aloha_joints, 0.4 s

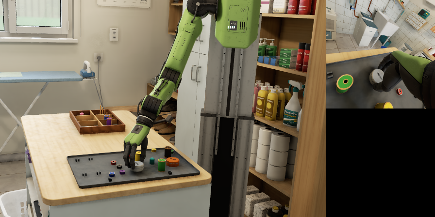R joints 8 17 76 -49 28, 528 -333 35, 3 -1 -100, 91 -42 3, 43, tips 15 16 124, 24 75 125, 6 74 125, -10 40 62. Torso joints 927. Base. Camera 1861 -76 574, -96 -12 -24, -14 99 5
[0.138, 0.302, 1.324, -0.852, 0.487, 0.45, 0.015, 0.016, 0.124, 0.024, 0.075, 0.125, 0.006, 0.074, 0.125, -0.010, 0.040, 0.062, 0.927, 0.000, 0.000, 0.000]

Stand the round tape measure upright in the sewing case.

[0.049, 0.431, 1.499, -0.876, 0.599, 0.30, 0.016, 0.031, 0.122, 0.023, 0.067, 0.124, 0.006, 0.066, 0.123, -0.010, 0.041, 0.058, 0.927, 0.000, 0.000, 0.000]
